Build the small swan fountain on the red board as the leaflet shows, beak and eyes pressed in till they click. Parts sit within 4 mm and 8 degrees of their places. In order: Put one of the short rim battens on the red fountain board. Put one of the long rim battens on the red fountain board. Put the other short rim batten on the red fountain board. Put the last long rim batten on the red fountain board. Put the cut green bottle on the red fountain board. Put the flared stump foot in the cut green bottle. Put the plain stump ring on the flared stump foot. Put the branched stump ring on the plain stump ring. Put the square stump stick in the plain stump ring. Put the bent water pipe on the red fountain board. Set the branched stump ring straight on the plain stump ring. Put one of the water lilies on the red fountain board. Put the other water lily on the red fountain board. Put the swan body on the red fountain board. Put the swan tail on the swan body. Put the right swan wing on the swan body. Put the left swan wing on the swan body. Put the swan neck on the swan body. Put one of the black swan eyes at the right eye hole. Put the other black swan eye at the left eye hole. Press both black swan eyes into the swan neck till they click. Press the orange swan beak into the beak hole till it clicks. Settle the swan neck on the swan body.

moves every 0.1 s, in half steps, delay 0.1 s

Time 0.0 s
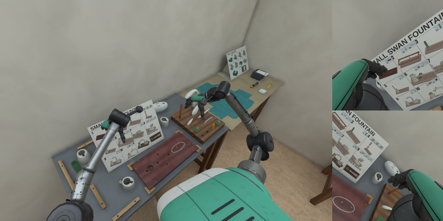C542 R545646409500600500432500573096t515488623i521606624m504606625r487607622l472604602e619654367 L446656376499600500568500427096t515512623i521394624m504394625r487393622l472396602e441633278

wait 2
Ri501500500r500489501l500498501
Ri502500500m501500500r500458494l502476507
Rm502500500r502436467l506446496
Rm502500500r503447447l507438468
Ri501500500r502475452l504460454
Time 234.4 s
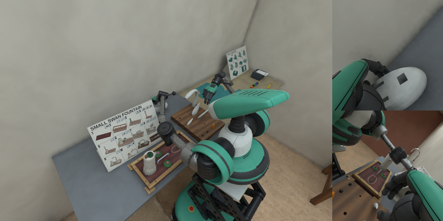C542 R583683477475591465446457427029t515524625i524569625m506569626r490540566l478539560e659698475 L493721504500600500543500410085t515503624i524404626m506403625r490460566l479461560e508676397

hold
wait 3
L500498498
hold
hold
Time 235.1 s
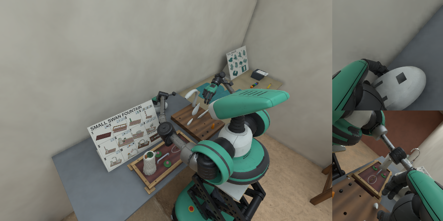C542 R582683477475590465446457427029t515524625i524569625m506569626r490540566l478539560e659698475 L493721504499600500543501410085t515503624i524404626m506403625r490460566l479461560e508677397

hold
Lt500494500i500504500m500505500
hold
Lt500494500i500504500m500505500
Lt500494500i500504500m500505500
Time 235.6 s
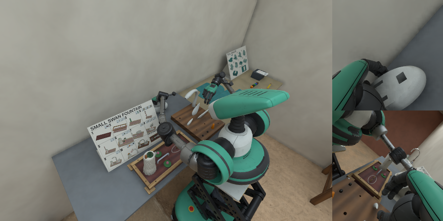C542 R583683477475590465446457427029t515524625i524569625m506569626r490540566l478539560e659698475 L493721504500600500543501410076t515498624i524407626m506407625r490460566l479461560e508677397

Lt500494500i500504500m500505500
Lt500494500i500504500m500505500
Lt500495500i500504500m500505500
Lt500500501i500504500m500505500
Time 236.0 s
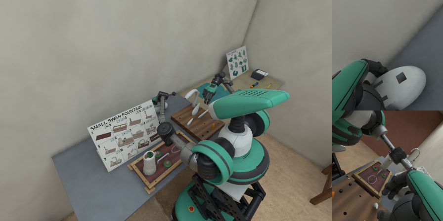C542 R583683477475591465446457427029t515524625i524569625m506569626r490540566l478539560e659698475 L493721504500600500543501410065t515493624i524412626m506413625r490460566l479461560e508677397

Lt500501500i500504500m501500500
Lt500494500i500501500m500502500
Lt501483499i499505500m500506499r500500498l500500498
Lt502474497i499509499m500511498r500500497l501500497
L500498500t502473497i499511500m500512498
L500496500t502473496i499512499m500514498r500500497l501499497
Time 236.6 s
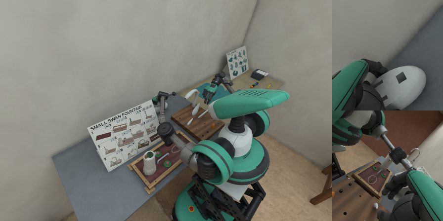C542 R583683477475591465446457427029t515524625i524569625m506569626r490540566l478539560e659698475 L493721504500600500543501410062t515491624i524414625m506414625r490460564l479461558e508677397

L500480498500502500500r500500497
L502454494500506500500i499513499l500500498
L508434484502514500500r500500497l500500498
L513428468502526500500
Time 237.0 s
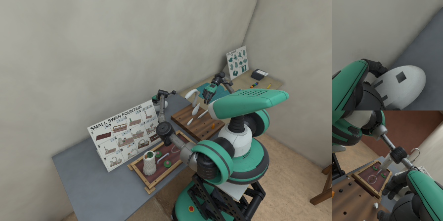C542 R582683477475590465446457427029t515524625i524569625m506569626r490540566l478539560e659698475 L493715503500600500540500408062t515491624i524414625m506414625r490460561l479460555e507676396

L515434458500534500500r500499497l500499498
L515440456500536500500
L517444456500536498500r499499498l500499498
L517444456500536498500
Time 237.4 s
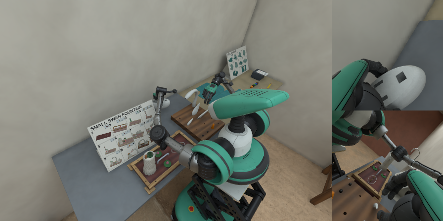C542 R582683477475590465446457427029t515524625i524569625m506569626r490540566l478539560e659698475 L496703494499600501516501401062t515491624i524414625m506414625r490459558l479459553e499674388

L517444456500536500500
L519444455498538500500r500499499l500499499e481484476
L519444455498538498500e483480478
L517442456500536498500
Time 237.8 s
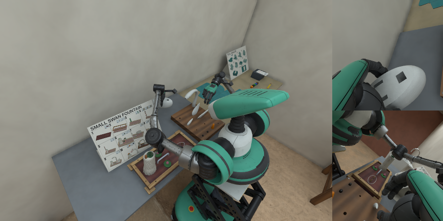C542 R582683477475590465446457427029t515524625i524569625m506569626r490540566l478539560e659698475 L500692485499600501489501401062t515491624i524414625m506414625r490458557l478458552e494672382

L517444456500536500500
L517444456500536500500
L517448460500534498500
L513456464498530498500
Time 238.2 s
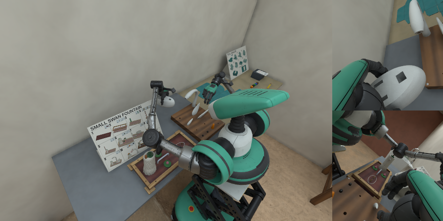C542 R582683477475590465446457427029t515524625i524569625m506569626r490540566l478539560e659698475 L503681475499600501463501407062t515491624i524414625m506414625r490458556l478458551e491669378

L509468476498520498500
L506482490500510500500
hold
hold
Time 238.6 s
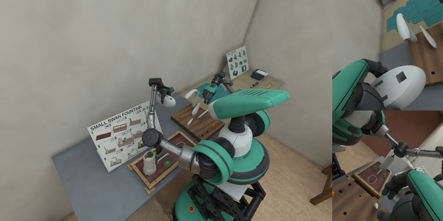C542 R582683477475590465446457427029t515524625i524569625m506569626r490540566l478539560e659698475 L505676471499600501452501413062t515491624i524414625m506414625r490458556l478458551e490668378

hold
R502494498 L502490498
R502484498e492494496 L502478496e508490504
R502468498e488482492 L502464496e516480506
R504456496502500502500e488466490 L504450496e522466505
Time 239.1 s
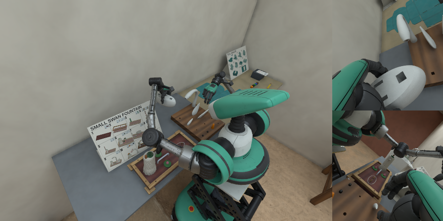C542 R582681477475590465446457427029t515524625i524569625m506569626r490540566l478539560e658698475 L505674471500600501452501413062t515491624i524414625m506414625r490458556l478458551e491667378

R504450496e488460492 L504446496e524458507
R502448498e488456494 L502444498e524454505
R500452500e492456494 L500450500e522456503
R500456500e494458494 L500454500e520458501
